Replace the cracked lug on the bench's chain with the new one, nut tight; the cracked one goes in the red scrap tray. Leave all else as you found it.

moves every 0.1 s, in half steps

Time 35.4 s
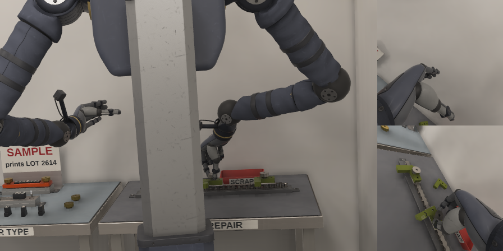C510 R509619709501600500442500581011t515528624i516564625m506544565r490540558l479540553e590547650 L436565715589494546546511412096t515512623i521394624m504394625r487393622l472396602e380553601

R502498501499420502500m500501498r500501499l500501498
R502500501499434502500
R502500501498438500500m500501499r500501499l500501499
R503498503500440500500
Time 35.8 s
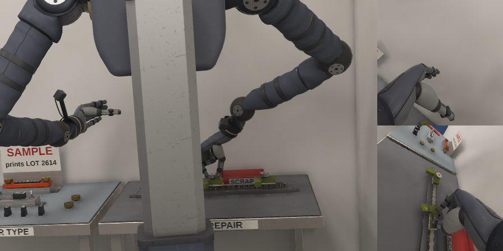C510 R510619709500600500408500539011t515529624i516564625m506545563r490541557l478541551e593533668 L436565715589494546546511412096t515512623i521394624m504394625r487393622l472396602e380553601

R503500503500444500500
R503500505500444500500r500501499
R501498506500438500500
R501498504498422500500e462522520
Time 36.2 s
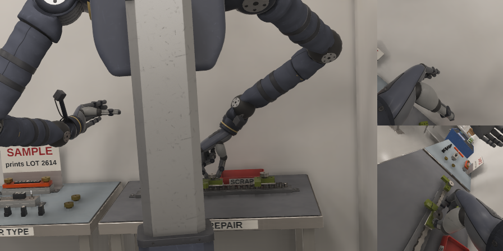C510 R510619709501600501400501495011t516529624i516565625m506545563r490542556l478542551e589528677 L436565715589494546546511412096t515512623i521394624m504394625r487393622l472396602e380553601

R501500504498406500500
R499500504498396500500
R499498504500392500500
R499498502500392500500e412498553
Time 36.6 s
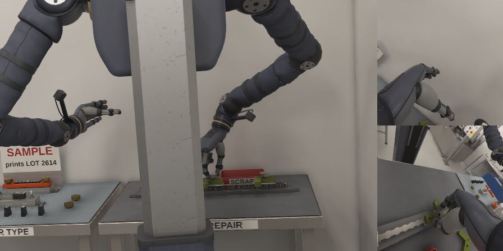C510 R510619709499600501431500428011t516529624i516565625m506545563r490542556l478542551e575532685 L437565715589494546546511412096t515512623i521394624m504394625r487393622l472396602e380553601

R497498503500392498500
R497498503500390498500
R497498503500398498500t499513497i502485496r500501500e420490534
R496498501500434498500t500504499i501495499
